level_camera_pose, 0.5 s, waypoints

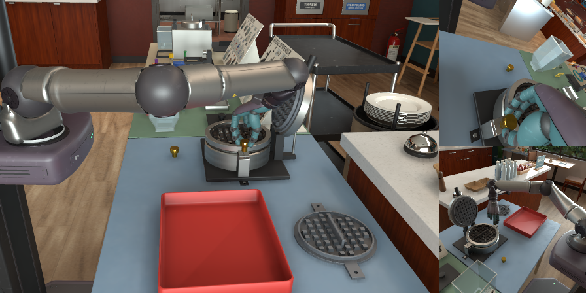R 80 463 992, 0 100 1, -78 0 63, 19, tips 15 29 124, 25 63 126, 6 64 125, -10 43 56, -22 41 51. Base. Camera 581, 1 44 90, 100 -2 0
R520616498500600501422500563019t500500500i500500500m500500500r500500500l500500500 B500500500

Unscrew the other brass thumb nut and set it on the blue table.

R520612498500600500426500567005t502518494i497488496m500492497l501500500
